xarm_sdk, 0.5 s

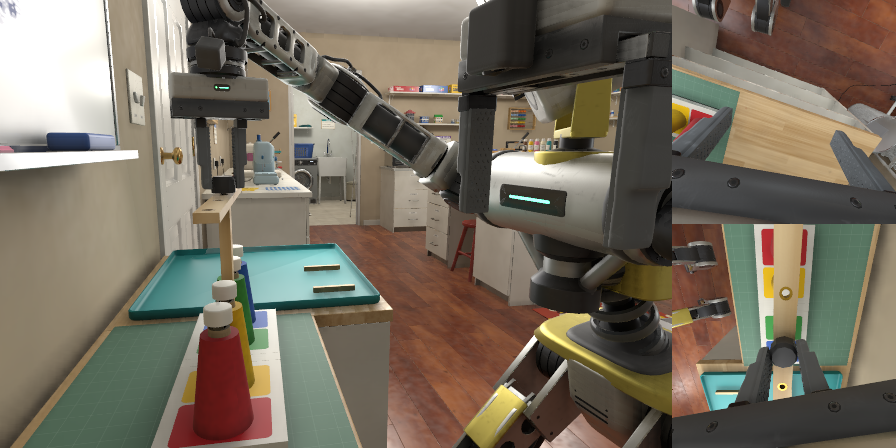R 506 -88 266, 0 0 -100, 100 10 0, 28. L 340 253 269, 0 0 -100, 0 100 0, 110. Base. Camera 535 459 304, -30 -94 -18, -95 31 0
right.set_servo_cartesian([506.2, -88.3, 265.7, -179.9, 0.1, 95.7])
right.set_gripper_position(217)
left.set_servo_cartesian([340.1, 252.7, 268.9, 180.0, 0.0, -180.0])
left.set_gripper_position(850)
base.move(0.0, 0.0, 0.0)

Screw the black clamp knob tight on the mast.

right.set_servo_cartesian([506.2, -88.2, 265.6, -180.3, 0.0, 33.4])
right.set_gripper_position(0)
left.set_servo_cartesian([340.1, 252.8, 268.9, 180.0, 0.0, -180.0])
